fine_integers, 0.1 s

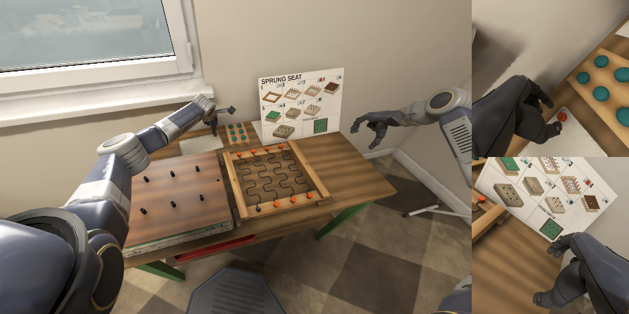R 654 -354 171, 0 0 -100, 90 43 0, 72, tips 15 3 125, 23 90 126, 6 91 126, -10 40 66, -21 39 60. L 728 245 47, 0 0 -100, -97 -24 0, 14, tips 15 -26 124, 15 -67 125, 7 -44 74, -9 -40 66, -21 -39 60. Base. Head 11 50. Camera 111 14 611, 63 13 -77, 19 -98 0
65421,-35426,17075,-16741,-26576,42,7213,1498,312,12463,2348,8980,12568,603,9069,12573,-1021,4020,6595,-2125,3907,5951,72766,24465,4672,24768,-19321,73,1432,1495,-2619,12448,1505,-6739,12519,654,-4362,7370,-949,-4007,6552,-2105,-3899,5952,0,0,0,1958,8700

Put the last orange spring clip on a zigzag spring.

65417,-35417,17080,-16734,-26565,50,7271,1508,278,12464,2343,8941,12565,600,9089,12575,-1033,4035,6531,-2086,3912,5953,72905,24371,3399,24765,-19320,67,1485,1509,-2602,12450,1488,-6785,12509,637,-4373,7363,-951,-4005,6556,-2062,-3864,5926,-12,23,0,1952,8701
